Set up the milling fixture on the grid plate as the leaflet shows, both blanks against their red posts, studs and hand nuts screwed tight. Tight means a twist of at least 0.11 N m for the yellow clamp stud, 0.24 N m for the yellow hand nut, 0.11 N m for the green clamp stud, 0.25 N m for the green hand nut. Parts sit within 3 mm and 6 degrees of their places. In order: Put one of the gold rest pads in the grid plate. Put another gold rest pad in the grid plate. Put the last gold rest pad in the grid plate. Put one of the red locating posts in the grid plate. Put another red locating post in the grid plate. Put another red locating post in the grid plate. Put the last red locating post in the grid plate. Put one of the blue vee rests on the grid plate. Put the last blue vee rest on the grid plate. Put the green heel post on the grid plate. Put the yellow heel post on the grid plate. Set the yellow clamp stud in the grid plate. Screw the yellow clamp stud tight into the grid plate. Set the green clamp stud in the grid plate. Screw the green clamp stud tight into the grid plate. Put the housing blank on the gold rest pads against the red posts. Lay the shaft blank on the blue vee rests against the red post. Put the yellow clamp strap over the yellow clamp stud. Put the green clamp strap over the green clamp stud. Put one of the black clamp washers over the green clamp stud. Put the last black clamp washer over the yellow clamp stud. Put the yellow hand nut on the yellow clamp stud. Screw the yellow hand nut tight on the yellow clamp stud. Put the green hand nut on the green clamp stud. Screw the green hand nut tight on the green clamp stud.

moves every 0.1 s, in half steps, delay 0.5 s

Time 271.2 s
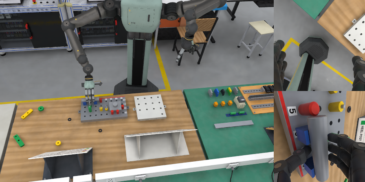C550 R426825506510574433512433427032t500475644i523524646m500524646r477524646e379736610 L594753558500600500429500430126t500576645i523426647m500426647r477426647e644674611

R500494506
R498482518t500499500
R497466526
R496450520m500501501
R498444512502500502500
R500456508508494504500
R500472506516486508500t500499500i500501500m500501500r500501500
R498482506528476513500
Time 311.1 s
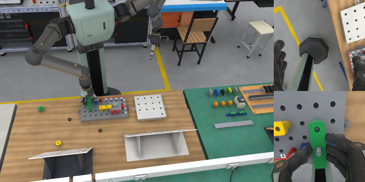C550 R424816495498600500401498484026t500477645i523520647m500520647r477520647e363706488 L540754568500600500474500403126t500576645i523426647m500426647r477426647e555674639

Rt500494500
Rt500497501
hold
Rt500501500
R500498502t500501500
hold
R498494502
R498476502
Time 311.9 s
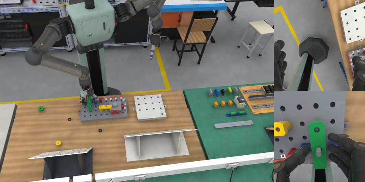C550 R424816495498600500401498484036t500472645i523525647m500525647r477526647e363706488 L540754568500600500474500403126t500576645i523426647m500426647r477426647e555674639

R498458502500502500500
R498460502500514500500
R498476502500528500500
R498490500500548498500e496496502
R498498500500560498500
R498508500500546498500
R498516502500522500500
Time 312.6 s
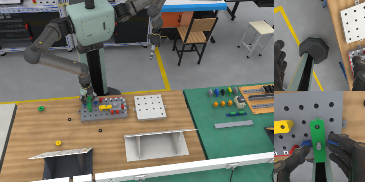C550 R424810495498600500401498486035t500472645i523526647m500526647r477526647e362704489 L540754568500600500474500403126t500576645i523426647m500426647r477426647e555674639

R498512502500508500500
hold
hold
hold
hold
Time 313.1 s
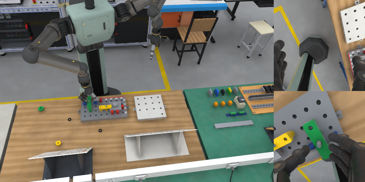C550 R424810495500600500404500526035t500472645i523526647m500526647r477526647e360703489 L540754568500600500474500403126t500576645i523426647m500426647r477426647e555674639

hold
R498500500
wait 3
Rt500497501i500504501m500503501r500504501
Rt500486504i500517503m500514503r500521503
Rt500473504i500547499m500531503r500543500
Rt500462501i500560490m500540500r500565485
Rt500466497i500551484m500534496r500548485
Rt500476496i500529486m500520496
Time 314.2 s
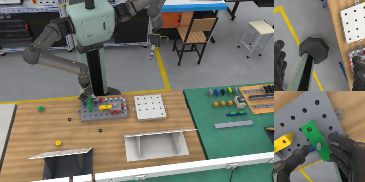C550 R424811495500600500404500528036t500472645i523526647m500526647r477527647e360705489 L540754568500600500474500403126t500576645i523426647m500426647r477426647e555674639

Rt500486496i500513491r500511492
Rt500491497i500510492r500510492
Rt500496499
R490498496t500502499i500505496m500497500
R478496486t500503501m500495502
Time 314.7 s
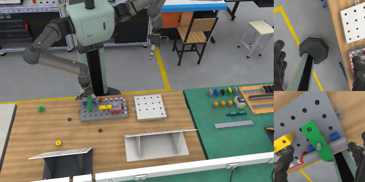C550 R424811495500600500404500528116t500435648i523589639m500569648r477591638e360705489 L540754568500600500474500403126t500576645i523426647m500426647r477426647e555674639

R468494479t500510503i500497503m500484504r500498501
R464494477t500501499i500501500m500499499r500500499
R464494477t500503499m500499498r500501499
R466494477t500504498m500500497
R466496477t500508499m500494499
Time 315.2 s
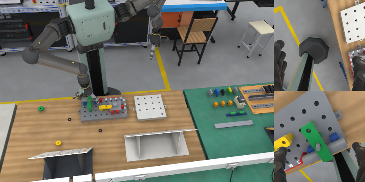C550 R422811494499600500404499528126t500427646i523602629m500572647r477602630e359705489 L540754568500600500474500403126t500576645i523426647m500426647r477426647e555674639

R466496477t500510499i500501499m500491499
R466498479t500509500m500490500
R466498477t500507500m500489500
R466498477t500506500m500489500e482496508
R466500477t500506500m500495500
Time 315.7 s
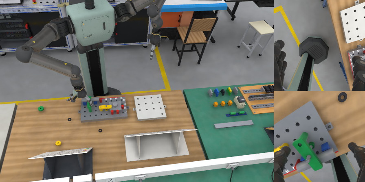C550 R413810488500600500404500528113t500433646i523602630m500564647r477603629e350704492 L540754568500600500474500403126t500576645i523426647m500426647r477426647e555674639

R466502479t500507500m500495500
R466502479t500508499m500495498
R466502477t500509498m500492494
R466504477t500509495m500490490
R466506479t500508493m500490487
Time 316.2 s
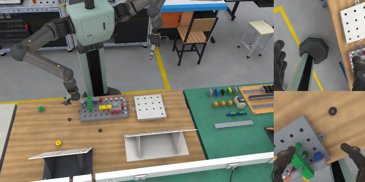C550 R404810481500600500404500528086t500445645i523601630m500548647r477603629e341704495 L539753568500600500474500403126t500576645i523426647m500426647r477426647e555674639

R468506479t500507492m500490490e482514508
R472514483t500508489m500491494e484522506
R476526486t500509490m500497498
R486540490t500508493m500497499
R494556496t500506497e512534492
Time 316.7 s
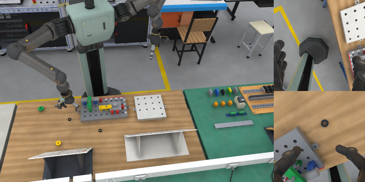C550 R395811475500600501404500528063t500456642i523601630m500537639r477603629e335706498 L539754568500600500474500403126t500576645i523426647m500426647r477426647e555674639

R498562502t500501504i500500499m500493498r500498502e512538490
R500556502t500502504i500498502m500486494r500494505
R498538502t500495501i500502498m500501500r500500499
R498516502t500500498m500505502r500502498
R500502502t500503497m500506503
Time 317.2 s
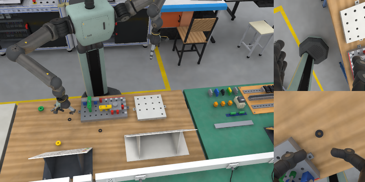C550 R389819470500600501404500528040t500469629i523601630m500527631r477603629e332710499 L539754568500600500474500403126t500576645i523426647m500426647r477426647e555674639

Rt500504498i500504496m500503501
hold
Rt500501500
R500502502
R500520502
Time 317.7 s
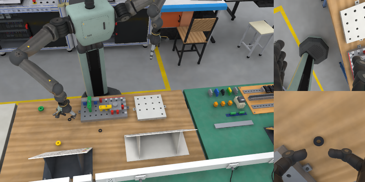C550 R389829470500600501404500528037t500469630i523600632m500524630r477602630e334717498 L539754568500600500474500403126t500576645i523426647m500426647r477426647e555674639

R502538504500502502500
R502542504
R500536502498500500500
R500526502
R498516502
hold
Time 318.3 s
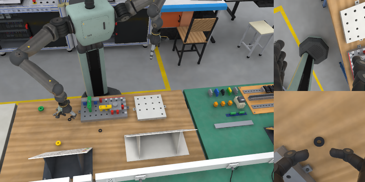C550 R389831470500600501404500528036t500472629i523600632m500526630r477603629e335718497 L539754568500600500474500403126t500576645i523426647m500426647r477426647e555674639

hold
Rt500502500i500503497m500499500
Rt500505500m500495500
Rt500509500m500492500
Rt500511500i500503497m500489500
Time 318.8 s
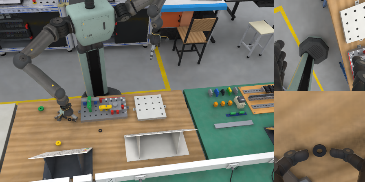C550 R390840470500600500404500529036t500472629i523600632m500526630r477603629e338722496 L539754568500600500474500403126t500576645i523426647m500426647r477426647e555674639

Rt500500499i500502498m500498499r500499501
Rt500496500i500503497m500500501
Rt500497499i500503497m500497499
R500500502t500501499i500500499m500494498r500494505
Rt500503499i500497502m500494498r500494505
Rt500504499i500496503m500495499r500494505
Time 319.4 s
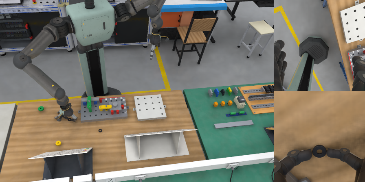C550 R390840470500600500404500528021t500479629i523599632m500519630r477603629e338722496 L539754568500600500474500403126t500576645i523426647m500426647r477426647e555674639

Ri500496504r500494505
R500500502i500496503m500495498r500494505
Rt500504499i500496503m500494498r500494505
Ri500495503r500495504
Ri500495504
